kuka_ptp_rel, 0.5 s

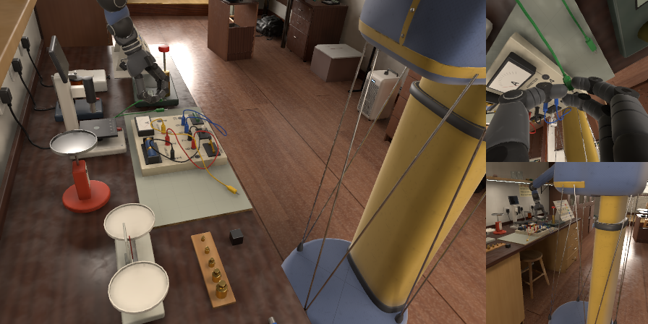R joints 87 41 -126 76 -67 26 -108, 708 -417 859, -40 13 -91, -59 -79 14, 0, tips 0 -11 159, 15 16 161, -15 3 157. Torso joints 891. Base. Camera 733 730 1431, -24 -77 -59, -97 23 9

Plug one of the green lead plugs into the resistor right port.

PTP_REL {A1 0.67, A2 3.37, A3 2.44, A4 15.86, A5 8.05, A6 -23.74, A7 -7.94}
SET_thumb({thumb_x 0.0, thumb_y 4.1, thumb_z -2.0})
SET_index({index_x 0.0, index_y -3.3, index_z -2.1})
SET_middle({middle_x 0.0, middle_y -4.0, middle_z -2.2})
SET_torso({t1 -0.8})
SET_base({forward 0.0, left 0.0, turn_left -0.05})
